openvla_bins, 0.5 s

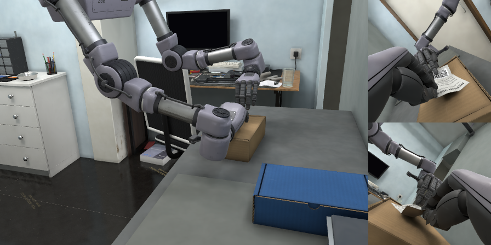R 159 -7 1039, 39 21 90, 17 -97 15, 0, tips 15 44 122, 21 51 126, 5 47 125, -10 43 120, -28 48 110. L 196 -54 1119, -10 98 -15, 36 18 91, 0, tips 15 -41 124, 21 -51 126, 5 -50 126, -11 -51 122, -29 -52 109. Base. Camera 1297, -5 -94 -34

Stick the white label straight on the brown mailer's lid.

128 128 128 128 128 128 0 128 128 128 128 127 128 128 128 128 128 128 128 128 128 128 128 128 128 128 128 128 0 128 128 128 128 128 128 128 128 128 128 128 128 128 128 128 128 128 128
